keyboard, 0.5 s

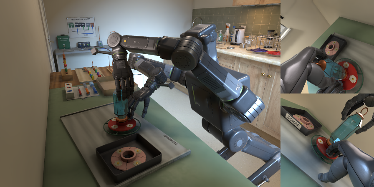R -22 437 827, -24 94 -23, -68 -33 -66, 67, tips 15 5 125, 21 88 126, 4 87 125, -12 89 122, -27 88 109. L -90 306 766, 1 100 -1, -20 1 98, 53, tips 15 -13 125, 21 -81 125, 3 -82 125, -12 -76 122, -28 -78 109. Base. Camera 1332, -1 37 93, 100 2 0

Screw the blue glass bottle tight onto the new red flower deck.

R> r1 x3 middle 0 1 0 L> d1 f1 w1 e32 x16 thumb -1 -1 0 index 0 4 -1 middle 1 4 0 ring 0 4 0 little 0 4 0
